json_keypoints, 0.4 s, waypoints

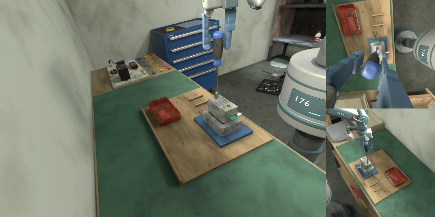R 479 -143 1160, 0 0 -100, -87 49 0, 43. Base. Camera 862 238 1317, -29 -77 -57, -87 46 -16
{"arm": {"points": [478.4, -143.8, 1279.7, 505.7, -158.7, 1159.7, 451.3, -127.8, 1159.8]}, "base": [0.0, 0.0, 0.000]}

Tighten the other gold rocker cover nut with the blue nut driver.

{"arm": {"points": [482.8, -160.8, 1279.0, 510.2, -148.2, 1158.8, 453.0, -173.4, 1159.3]}}
